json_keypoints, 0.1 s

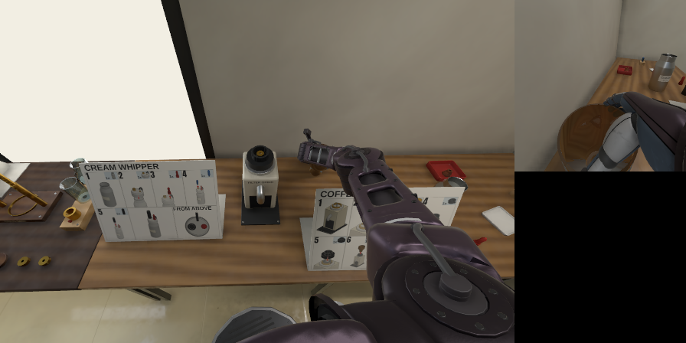R 577 -496 128, 57 -23 -79, -37 -93 0, 81, tips 13 -20 98, 18 98 99, 3 98 101, -11 95 100, -24 89 85. Base. Head -22 51. Camera 122 -32 757, 58 -23 -78, -37 -93 0
{"arm": {"points": [507.9, -468.9, 222.9, 595.4, -449.8, 128.4, 557.9, -543.1, 128.4], "thumb": [13.2, -20.0, 98.3], "index": [18.2, 97.6, 99.1], "middle": [3.1, 97.8, 101.2], "ring": [-10.5, 94.8, 99.6], "little": [-23.5, 88.9, 84.7]}, "base": [0.0, 0.0, 0.000], "head": [-0.381, 0.894]}

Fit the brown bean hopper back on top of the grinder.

{"arm": {"points": [506.8, -470.1, 223.6, 594.2, -450.9, 129.2, 556.8, -544.3, 129.2], "thumb": [10.4, -11.8, 101.4], "index": [17.3, 84.3, 103.7], "middle": [3.9, 88.1, 103.5], "ring": [-10.6, 91.1, 100.9], "little": [-23.5, 89.0, 84.6]}, "base": [0.0, -0.1, 0.000]}
